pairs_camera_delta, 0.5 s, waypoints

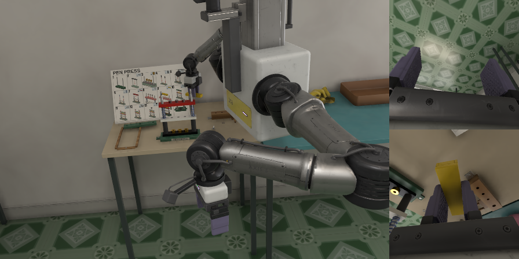R -4 -192 1982, 8 89 45, 49 -43 76, 24. L 41 202 886, 8 89 45, -30 -41 86, 94. Base. Camera 1628, -8 -89 -45

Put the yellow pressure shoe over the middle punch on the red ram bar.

R: position x=-58 y=-23 z=-149 rotation rx=-2.6 ry=-24.2 rz=-12.2 grip=-24 | L: position x=+0 y=+0 z=+0 | base forward=+0 left=+0 turn_left=+0.0
